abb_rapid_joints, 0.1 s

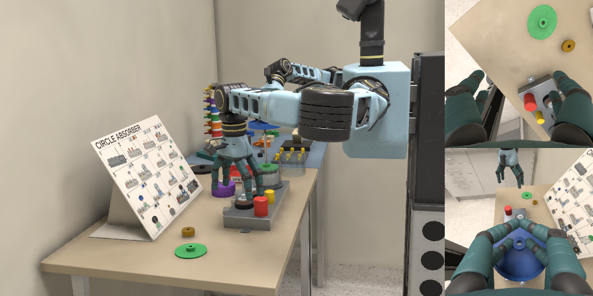R joints 72 73 -60 134 -60 51 -119, 365 -61 268, 9 83 -55, 99 -11 -1, 0, tips 18 -5 130, 19 8 130, -19 17 131, -19 -16 132. L joints 125 81 -120 130 -83 90 16, 362 299 150, 0 -1 -100, 86 -52 0, 105, tips 19 60 131, 19 -61 131, -19 -60 131, -19 60 131. Torso joints 701. Base. Camera 69 1327 506, 29 -93 -23, -96 -29 -5
T_ROB_R: MoveAbsJ [71.8,72.5,-59.9,134.4,-60.3,50.8,-118.6], vmax, fine, tool0;
T_ROB_R: g_MoveTo 0.0;
T_ROB_R: Set_thumb [18.4,-5.0,130.5];
T_ROB_R: Set_index [18.6,8.1,130.1];
T_ROB_R: Set_middle [-18.6,17.3,131.3];
T_ROB_R: Set_ring [-18.6,-16.1,131.8];
T_ROB_L: MoveAbsJ [125.0,81.4,-120.0,129.7,-83.0,90.2,15.8], vmax, fine, tool0;
T_ROB_L: g_MoveTo 104.7;
T_ROB_L: Set_thumb [18.5,60.2,131.3];
T_ROB_L: Set_index [18.6,-60.7,131.4];
T_ROB_L: Set_middle [-18.6,-60.0,130.9];
T_ROB_L: Set_ring [-18.6,60.1,131.4];
Set_torso [700.9];
Set_base [0.0,0.0,0.0];

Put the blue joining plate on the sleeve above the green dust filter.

T_ROB_R: MoveAbsJ [71.3,72.6,-60.3,134.6,-60.9,50.7,-118.9], vmax, fine, tool0;
T_ROB_R: Set_thumb [18.3,-2.6,129.7];
T_ROB_R: Set_index [18.6,4.7,128.5];
T_ROB_R: Set_middle [-18.6,11.2,129.9];
T_ROB_R: Set_ring [-18.6,-10.3,130.1];
T_ROB_L: g_MoveTo 104.4;
T_ROB_L: Set_thumb [18.5,60.0,131.4];
T_ROB_L: Set_index [18.6,-60.4,131.5];
T_ROB_L: Set_middle [-18.6,-60.1,130.8];
T_ROB_L: Set_ring [-18.6,60.4,131.4];
